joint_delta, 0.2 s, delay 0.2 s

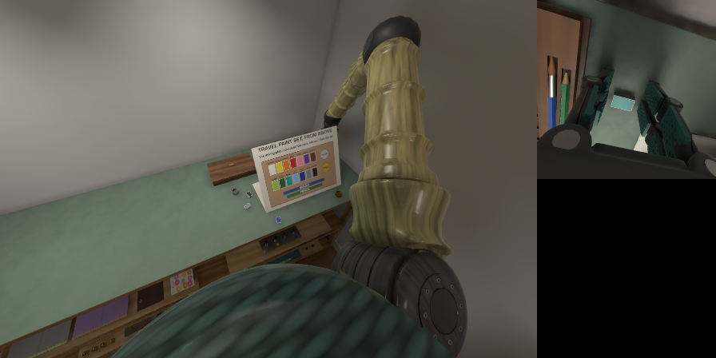R joints 125 42 -19 78 -10 -38 63, 648 -787 25, -1 0 -100, -98 19 1, 44. Torso joints 659. Base. Head -33 48. Camera 117 -48 727, 56 -37 -74, -55 -83 0

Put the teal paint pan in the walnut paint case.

R498503502496500498498479
